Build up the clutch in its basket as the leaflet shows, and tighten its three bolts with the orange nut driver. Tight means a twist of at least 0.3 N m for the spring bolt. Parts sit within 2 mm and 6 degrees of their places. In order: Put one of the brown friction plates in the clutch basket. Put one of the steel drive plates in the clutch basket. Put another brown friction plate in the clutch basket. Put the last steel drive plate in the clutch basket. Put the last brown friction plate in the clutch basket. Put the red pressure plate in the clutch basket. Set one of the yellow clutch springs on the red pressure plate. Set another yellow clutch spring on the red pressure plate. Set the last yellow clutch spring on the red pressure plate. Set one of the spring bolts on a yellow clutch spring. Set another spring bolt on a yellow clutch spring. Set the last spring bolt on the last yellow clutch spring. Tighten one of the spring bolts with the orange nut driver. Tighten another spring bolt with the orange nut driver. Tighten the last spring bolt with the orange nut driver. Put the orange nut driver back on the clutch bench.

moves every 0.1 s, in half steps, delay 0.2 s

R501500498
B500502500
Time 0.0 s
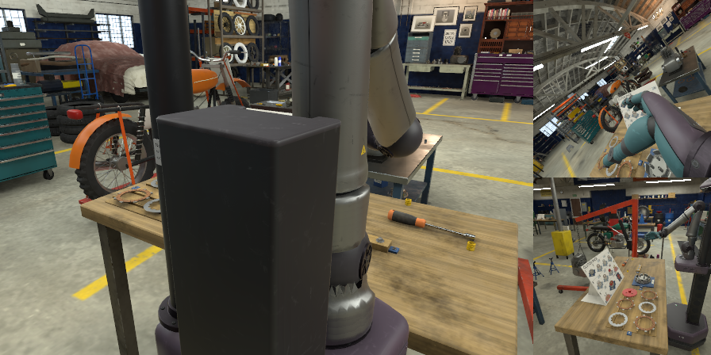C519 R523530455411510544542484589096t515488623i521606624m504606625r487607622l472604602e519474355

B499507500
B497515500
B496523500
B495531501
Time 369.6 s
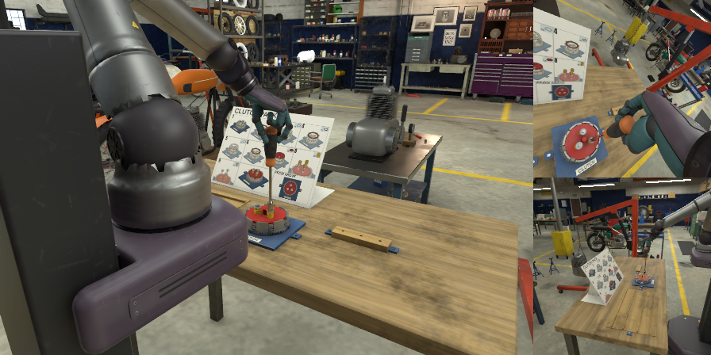C519 R503552481502600504598498519015t497532621i523558625m504566625r490543555l478542551e428457411

Rt513514498i499494498m500492497
Rt500499500i500501500m500501500
Rt501497500i500503500m499502500
Rt502495500i500506500m500504500
Rt510488502i501514500m501510500r500498504l501498502
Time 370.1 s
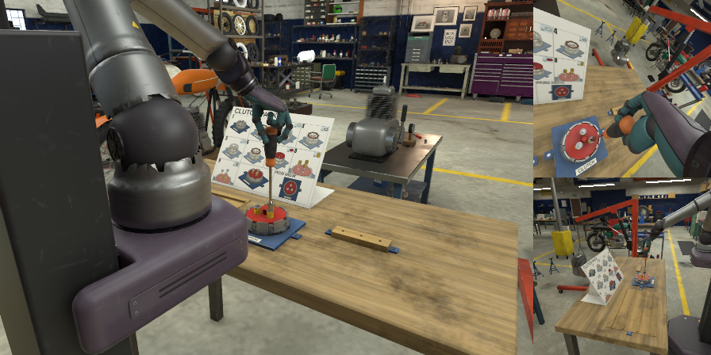C519 R504552481502600504598498519016t495531620i524558624m504567625r490543555l478542551e428457411

Rt514489503i500515500l500499503
Rt517493503m502504500r500498507l501498505
Rt511499502i499503501m501497500r500500504l500499504
Rt506502501i500499501r500500504
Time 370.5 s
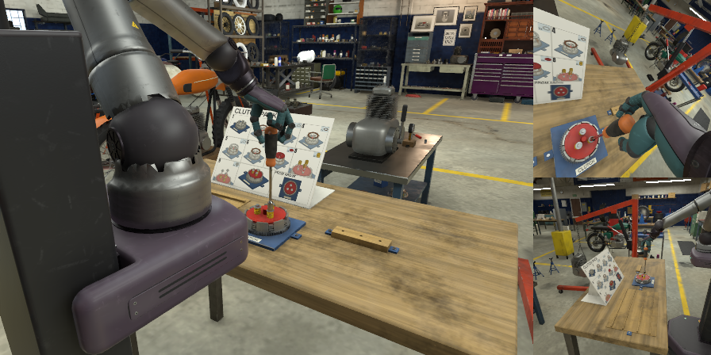C519 R504552481502600504598498518038t503521622i524571625m505576625r490542558l478541553e428457411

Rl500500502
Rr500500502
Ri500499500r500500502l501500502
hold
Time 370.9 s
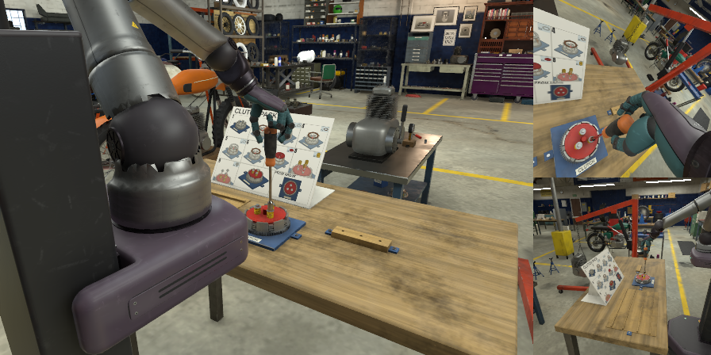C519 R504552481502600504598498518039t514520624i524574625m506574625r490541564l478540557e428457411

Rr500499501
Rl500499501
hold
hold
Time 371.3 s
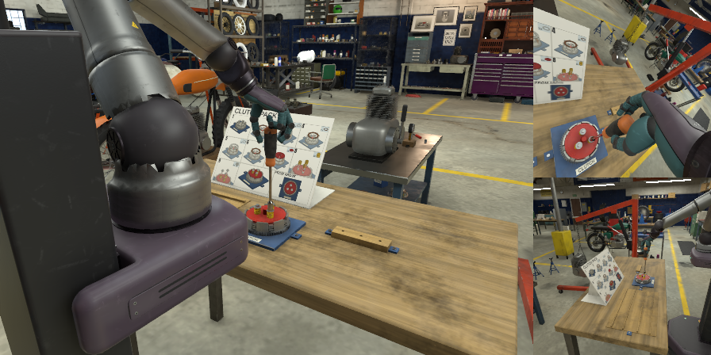C519 R503552481502600504598498518038t514520624i524573625m506573625r490540566l479539559e428457411

hold
hold
hold
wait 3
R504504495500460500500
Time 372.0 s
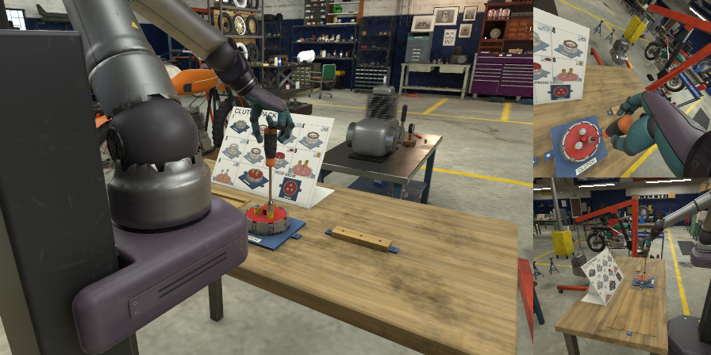C519 R503552481502600504598498518038t514520624i524573625m506573625r490540566l478539560e428457411

R505508489498422501500
R506510487498406501500
R503508490500412500500
R499506496500422500500e612454460
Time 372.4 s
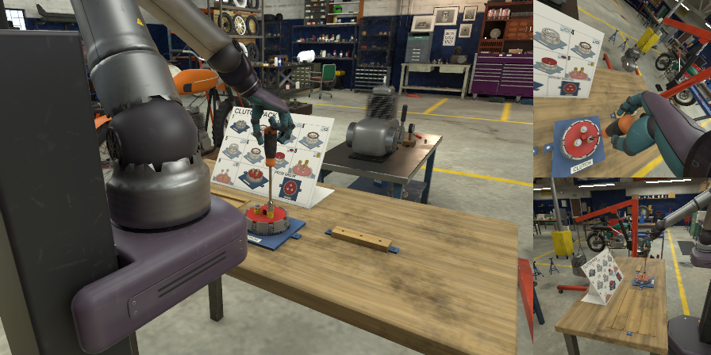C519 R504553480500600503592499540038t514520624i524573625m506573625r490540566l478539560e433453409

R498506499501430498500
R501504498501438498500
R503502497501448498500e598482471
R501500496501454498500
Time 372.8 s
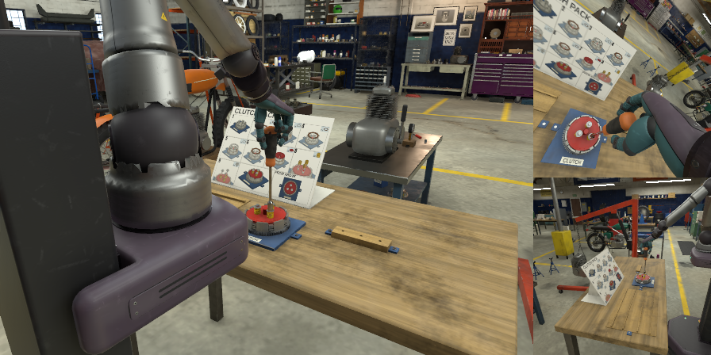C519 R504555480499600502566500575038t514520624i524573625m506573625r490540566l478539560e451445402

R501502496500456500500
R501502498500458500500e585496475
R501502496500458500500
R501502498500456500500
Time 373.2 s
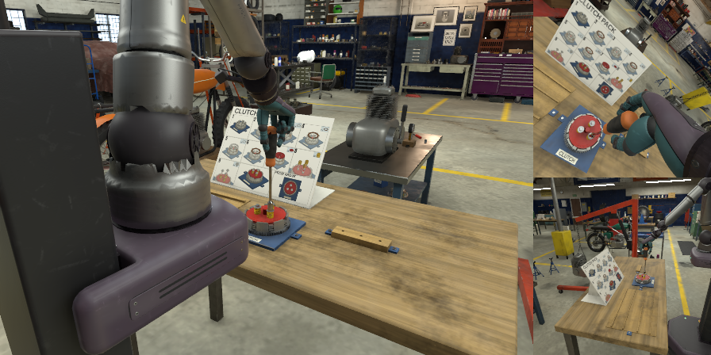C519 R504556480499600501545500589038t514520624i524573625m506573625r490540566l478539560e467442397

R501502496501450498500e586506477
R501502496501446498500
R499504498500444500500e580514482
R501504498502442501500
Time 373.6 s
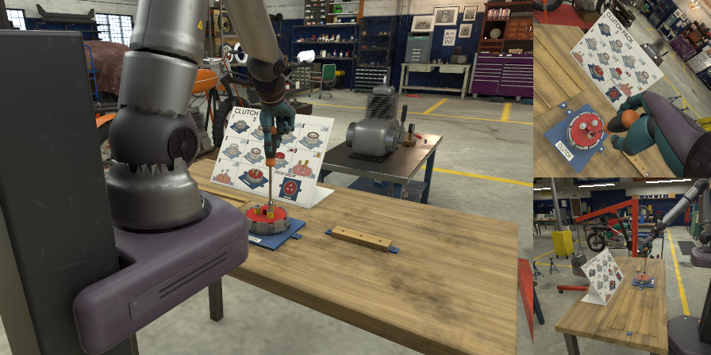C519 R504557480500600500522500598038t514520624i524573625m506573625r490540566l478539560e480442393

R501502498502426501500
R501500498502404501500t501501501i500497500m501499501e602536495
R501498496502412501500t501504501i500495500m501496501
R501498496502440501500t501505500i500495500m500495500
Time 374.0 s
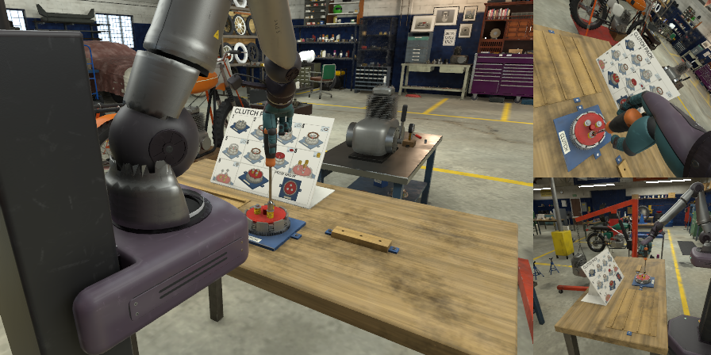C519 R504558480500600499487501599038t514521624i524573625m506573625r490540566l478539560e493445391

Rt500506500i500495500m500494500
Rt500506500i500494500m500494500
Rt500500499i500499500m500495500
R501498498t500500499m500494499
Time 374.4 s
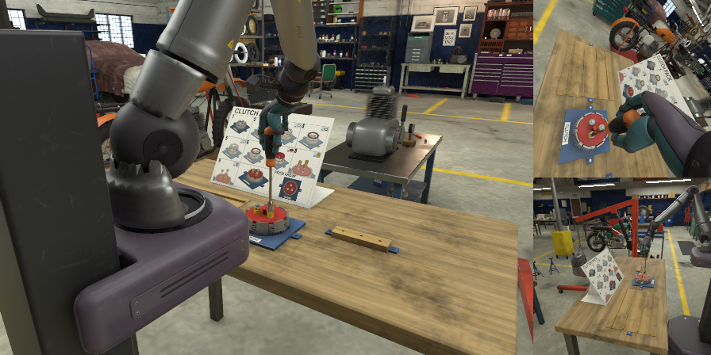C519 R504558479500600500456500590028t515525625i524568626m506567626r490540566l478539560e503449390

Rt501506499i499496499m500499499
Rt501514498i499493499m500497499r500500499l501501499
Rt501518496i499491498m500496498r500500497l501500497
Rm499494498l501500497
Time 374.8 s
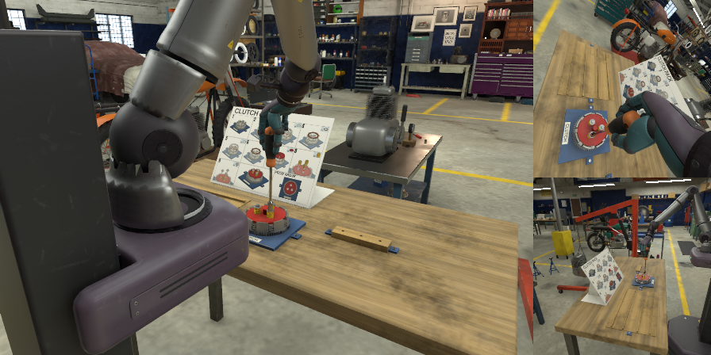C519 R504558480500600500455500589026t515524625i524567626m507564625r490540566l478539560e504450391

R499496498t501515496r500500497l501500497
R499492498i498490497r500500497l501500497
R503482497t502515496m500493497r500500497
R507472498501502498500r500500497l500500498
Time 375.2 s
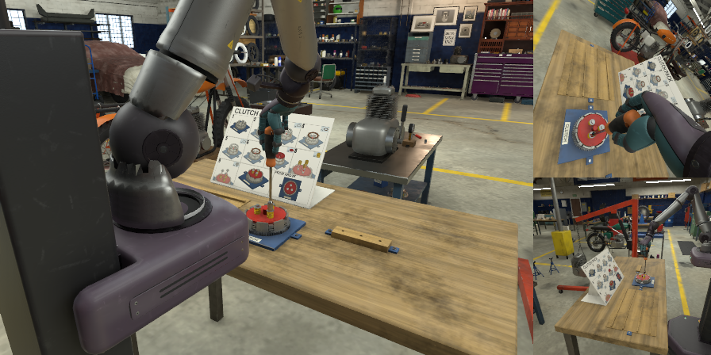C519 R504558480500600500455500589024t514527624i524567626m506565626r490540562l479539556e504450391

R528466498503508497500t502516496r500500497l500500498
R553470497504514493500l500501498
R588478499505524489500t502517496r499501498
R617488499506530485500t503519495i499489497m500493497l500501499
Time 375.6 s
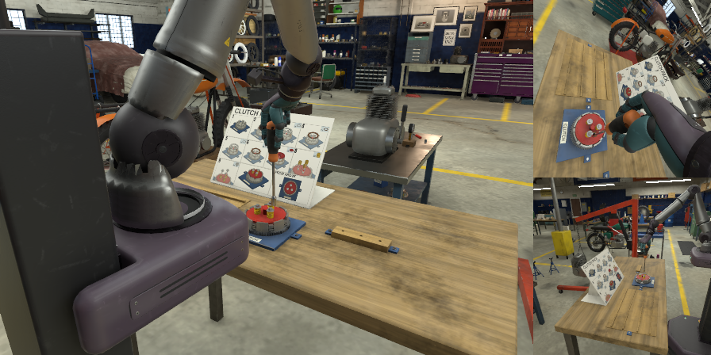C519 R506554480501600501457500590024t514526625i524566626m506564625r491540559l479539553e502448389

R637496501505536483500l500501499
R646502499505538483500r500501499l500501499
R648502502506540481500i498489497
R648504500504540480500r500502499l500501499
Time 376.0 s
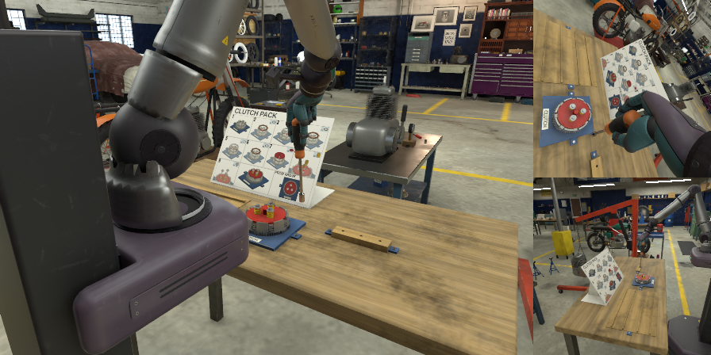C519 R525552480509600503472500596024t514526625i525566626m506564625r490541557l479541552e502448388

R648504502502540480500
R649504502502540480500
R649504502500540479500
R649504502500540477500
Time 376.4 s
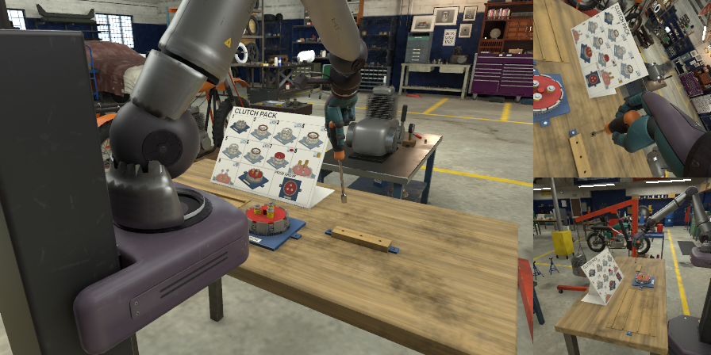C519 R549553480519598501494500600024t514526625i525566626m506564625r490543556l478542551e505450391

R645506503498540479500
R643510505498538479500
R634520504497536480500
R626532504497534482500
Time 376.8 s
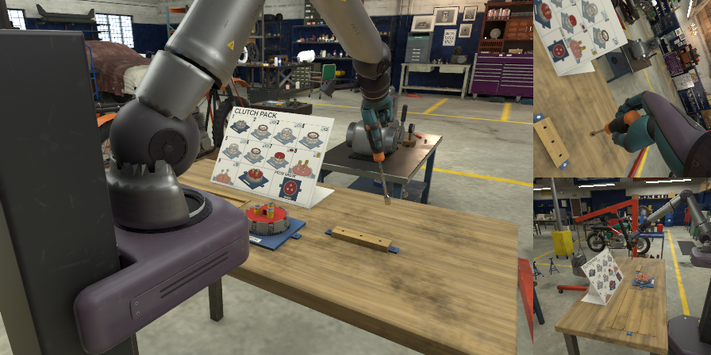C519 R573554480529596495516500599024t514526625i525566626m506564625r490543556l478542551e507454399

R616544503496530484500
R609552505496528484500
R605558504494528484500
R601562505494528486500
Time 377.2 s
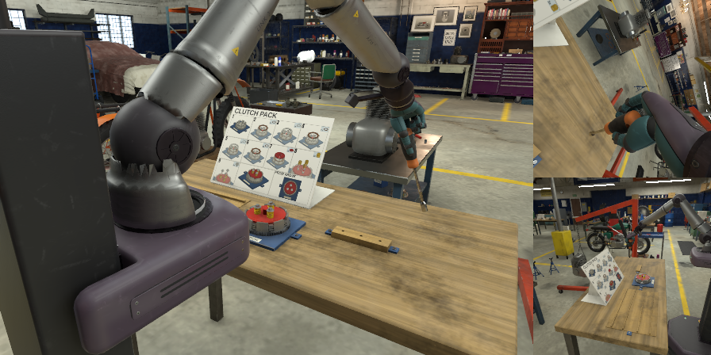C519 R594560480536592487534500594024t514526625i525566626m506564625r490543556l478542551e510462411

R599562504494526486500
R594560505496526486500
R578556504495520488500
R560550503497516491500
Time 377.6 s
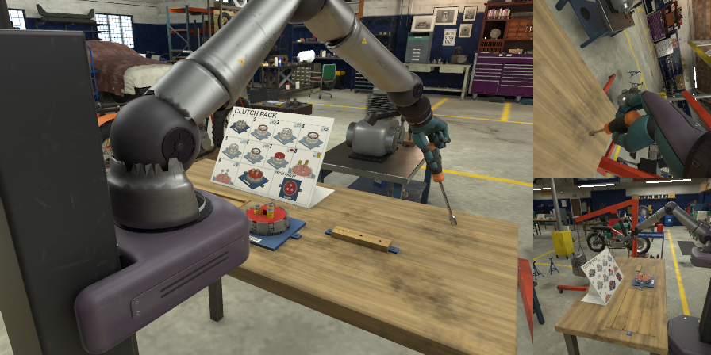C519 R611569481540589478548500588024t514526625i525566626m506564625r490543556l478542551e514475424

R535540502
R519526499
R506514500
hold
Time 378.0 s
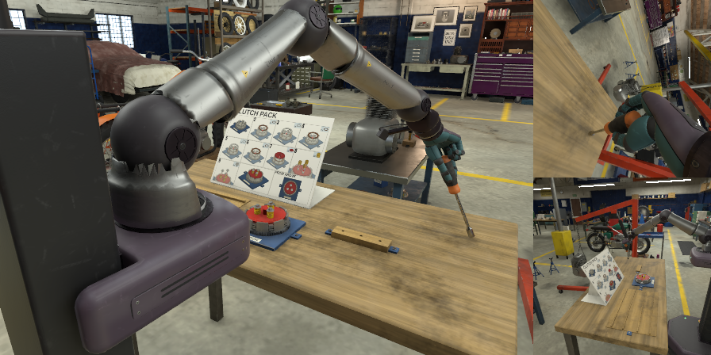C519 R620577481541587473555500584024t514526625i525566626m506564625r490543556l478542551e517489433

R499502498t504519495i497488497
hold
hold
hold
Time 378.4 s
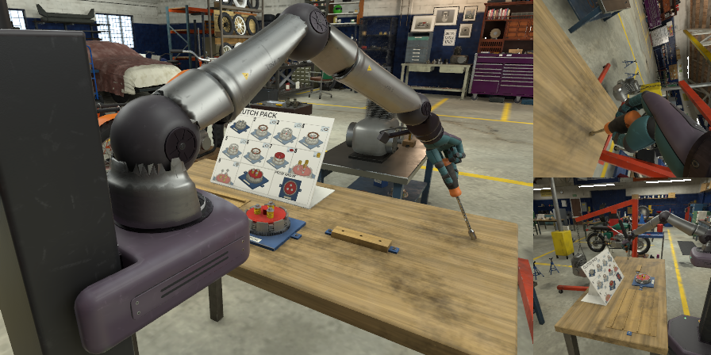C519 R621579481542587473555500583024t515526625i524566626m506564625r490543556l478542551e517491433

hold
hold
R493502502t502518495i499489496m500494498
R486508506t502516496i499490497m500495498
R475518515t502514496
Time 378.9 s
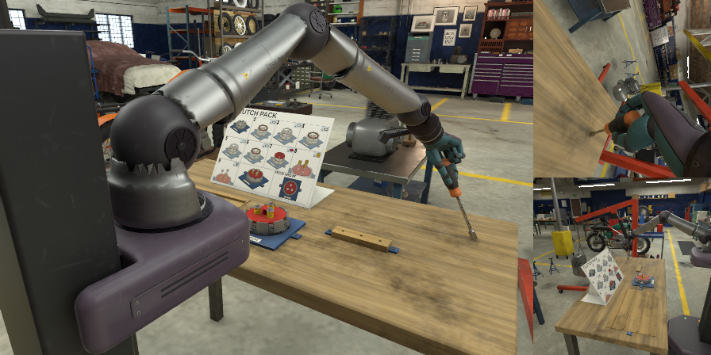C519 R621579481542587473555500583024t515526625i523566626m506564625r490543556l478542551e517491433

R463530520t502513497i498491498m500496499
R455544526
R450554529t502512497m500497499
R447566530
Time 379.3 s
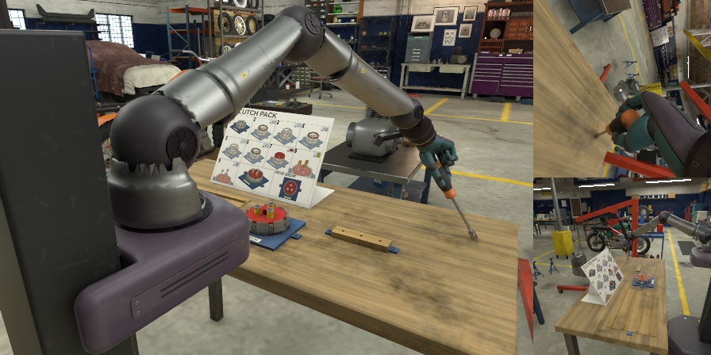C519 R617582484542587473555500583024t515526625i524567626m506564625r490543556l478542551e515492436

R450576529t502511498
R455582526t501511498i499492498m500498500
R462582522
R470578518
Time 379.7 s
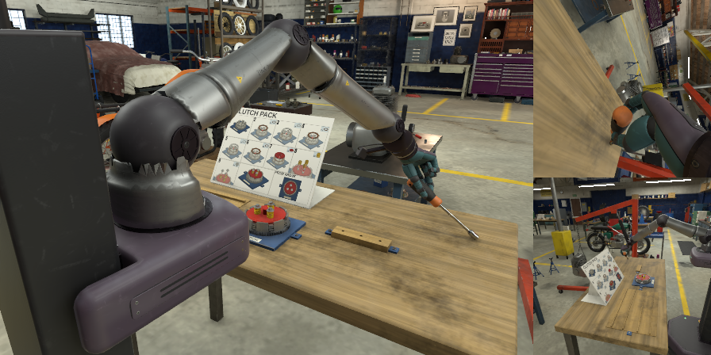C519 R609593489542587473555500583025t516525625i523566626m506564624r490543556l478542551e510497442

R477574514
R483564508
R488556505
R494542500
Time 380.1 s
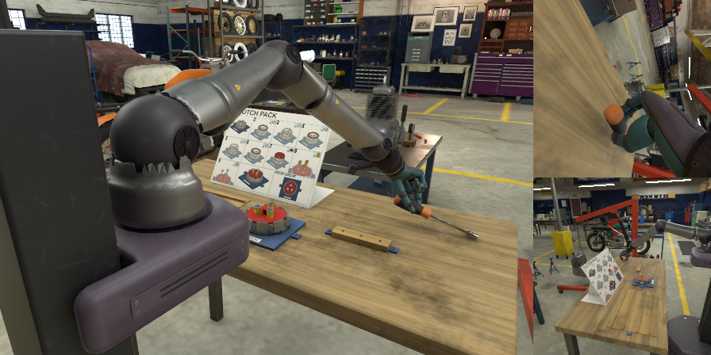C519 R604605492542587473555500583025t516525625i523566626m506564625r490543556l478542551e507506447

R496532499
Rt499508498i500494498m500499500l500500501
Rr500500501
Rl501499502
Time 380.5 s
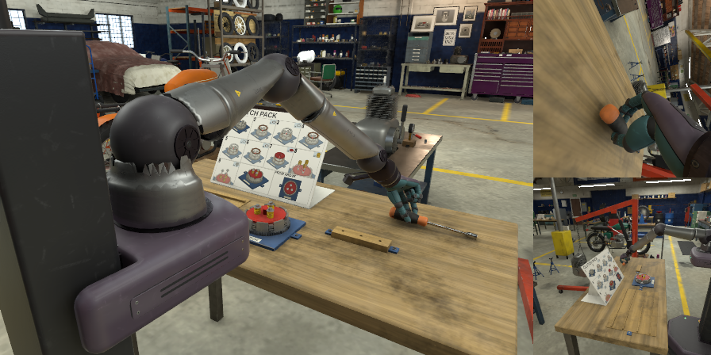C519 R603612493542587472555500583025t516525625i524566626m506564625r490543556l478542551e506513448

R501500498r500500502
hold
hold
Rt500506499i499496499
Rt500502500i500499500m500499500
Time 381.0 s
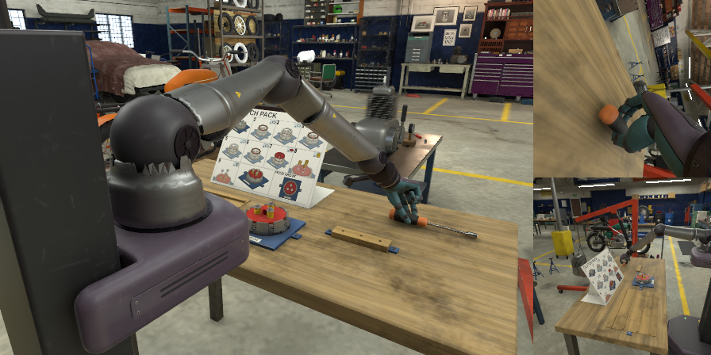C519 R603613493542587473555500583025t515525625i524566626m506565625r490543558l479541553e506514449

Rt500499500i500501500m500501500
Rt500497500i500503500m500503500
Rt500495500i500505500m500505500
Rt500490499i500511499m500511500r500498503l500499502
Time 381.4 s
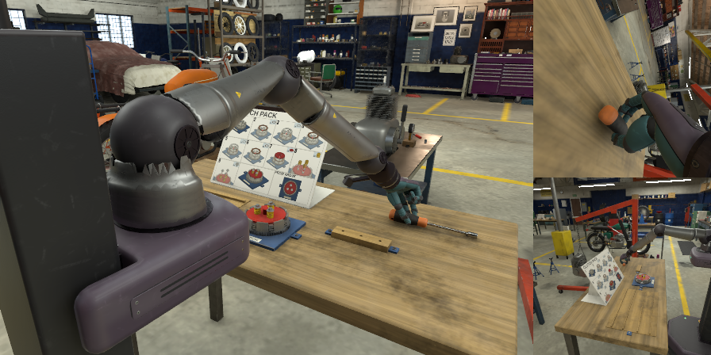C519 R603613493542587473555500583027t515524625i524567626m506565625r490543558l479541553e506514449

Rt500493499i500509499r500498504l500500503
Rt501497499r500500504l500499503
Rt501500500i499501500r500501503l500500503
Rm500501500r500500502
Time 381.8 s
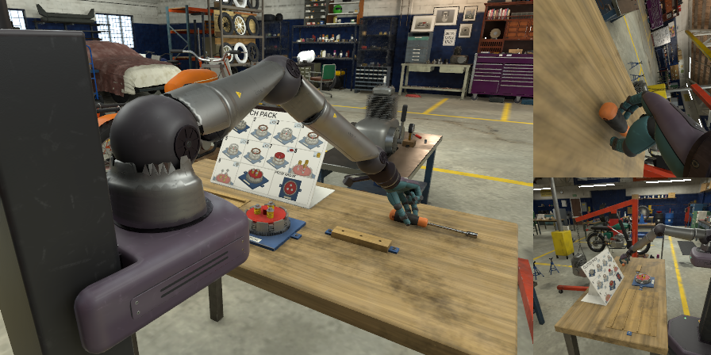C519 R603613493542587473555500583045t514516624i524577625m506575625r490541561l478540555e506514448

Rt500495500i500505500m500506500r500500502l500500502
R499492498t500487500i500513500m500513500
R499484498m500512500r500499501
R499468498i500507500r500499501l501500501
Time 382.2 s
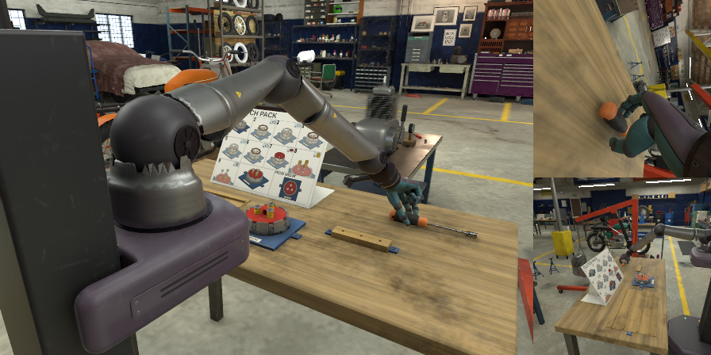C519 R603613493542587473555500583049t515515624i524579625m506579625r490541564l478540558e506514448

R499454498
R496440493506500502500
R489430482514498502500l500499501
R478416468528496504500
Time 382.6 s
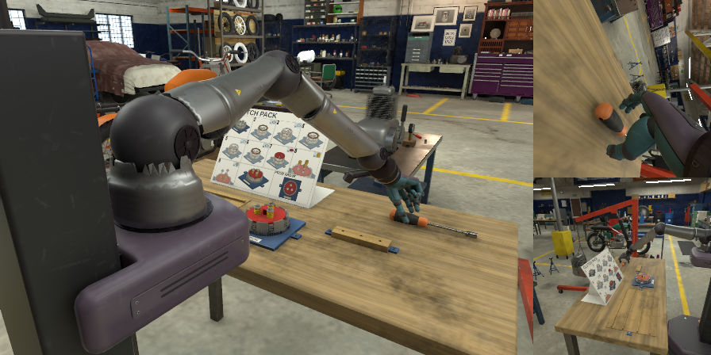C519 R603609493542587473555500583073t515503624i524591625m506590625r490540565l479540559e506510448

R466408454539492508500
R455398447550490508500
R449392447558488509500e616370290
R446388451560486507500e607404279
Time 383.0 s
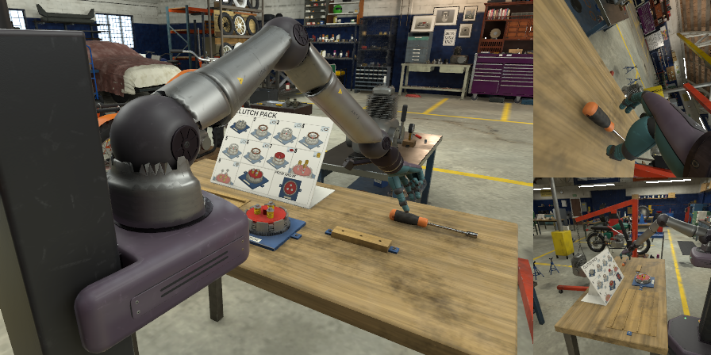C519 R600598489540590484554491584073t515502624i524591625m506591625r490540566l479539560e511493439

R449390454558486507500e590436289
R459404463549488504500e561462328
R469428472536492504500e541482375
R480456484524494503500e525494424
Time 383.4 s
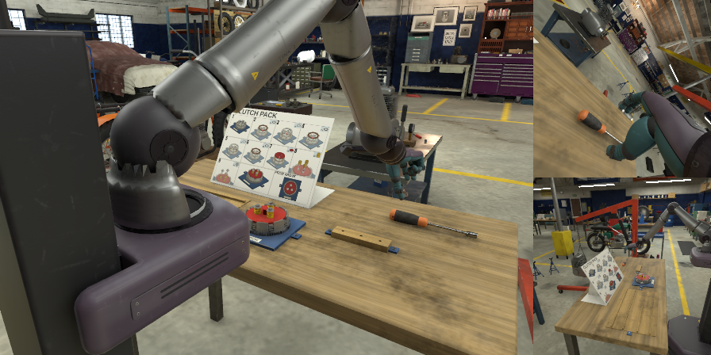C519 R592582482537592514550468580073t515502624i524591625m506591625r490540566l479539560e527475407

Re514500460
hold
R497496497502500501500
R499498498
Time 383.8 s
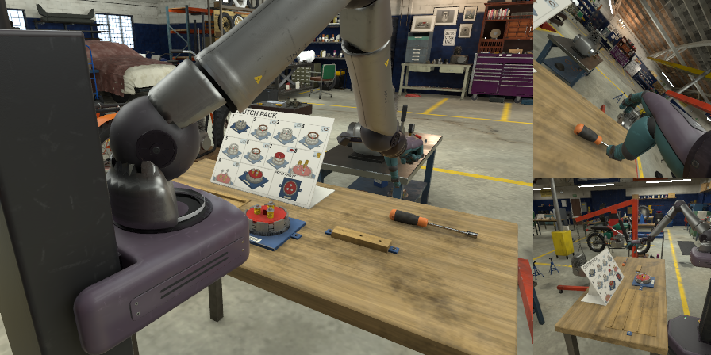C519 R588573479535589530547455576073t515502624i524591625m506591625r490540566l479539560e531472392

hold
hold
hold
hold
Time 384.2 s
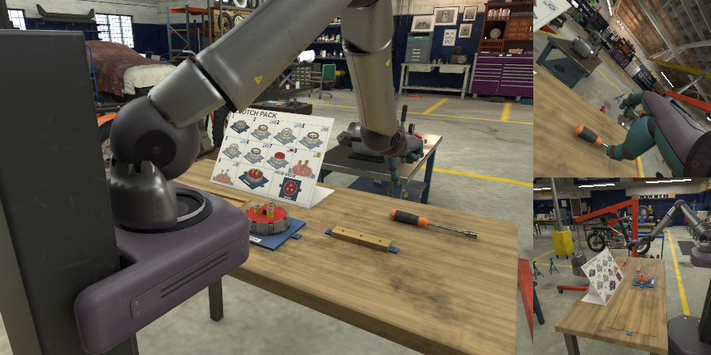C519 R588573479535588531547455576073t515502624i524591625m506591625r490540566l479539560e531472391

hold
hold
hold
hold
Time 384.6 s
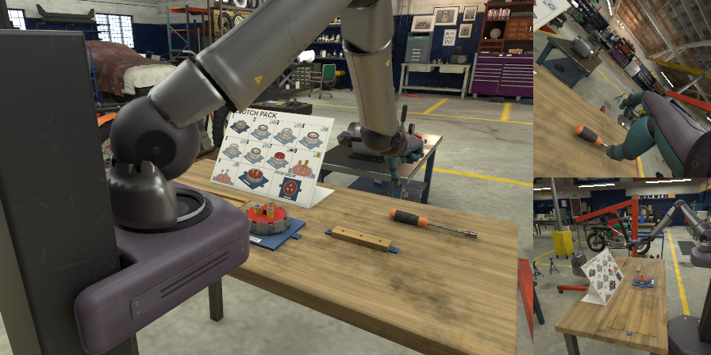C519 R588573479535588531547455576073t515502624i524591625m506591625r490540566l479539560e531472391

done
